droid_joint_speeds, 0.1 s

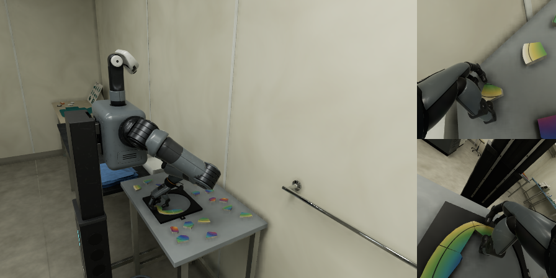R joints 46 40 -92 120 82 -65 -81, 217 -20 14, 0 2 -100, -96 28 0, 13, tips 17 26 108, 26 65 109, 6 45 63, -14 43 56. L joints 6 52 -43 101 14 -42 50, 526 268 6, 0 0 -100, -100 9 0, 30, tips 17 -15 108, 27 -78 109, 6 -44 75, -13 -41 67. Torso joints 804. Base. Camera -241 -1179 854, 51 79 -34, 85 -53 4

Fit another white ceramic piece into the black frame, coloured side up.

[0.00, 0.00, 0.00, 0.00, 0.00, 0.00, 0.00, 1.00, -0.007, -0.041, 0.023, 0.000, 0.038, 0.027, 0.000, 0.000, 0.000, 0.000, 0.000, 0.000, -0.02, -0.02, 0.02, 0.01, -0.04, -0.03, 0.04, 0.71, -0.003, -0.031, 0.000, -0.005, 0.023, -0.005, 0.000, 0.000, 0.000, 0.000, 0.000, 0.000, 0.000, 0.000, 0.000, 0.00]
